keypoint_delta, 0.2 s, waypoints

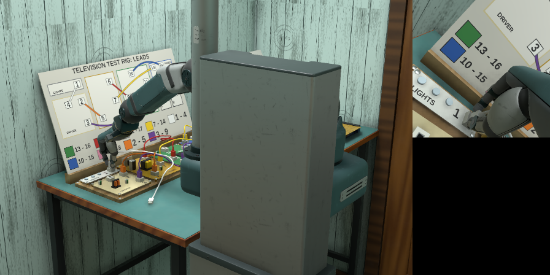R -304 648 1725, 0 99 13, -71 -9 70, 2, tips 14 35 124, 16 58 126, 6 45 63. Base. Camera 698, 0 31 95, 100 0 0

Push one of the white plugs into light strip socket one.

R500503500503501497497500503t501496500i499505499m500499509 B500500500
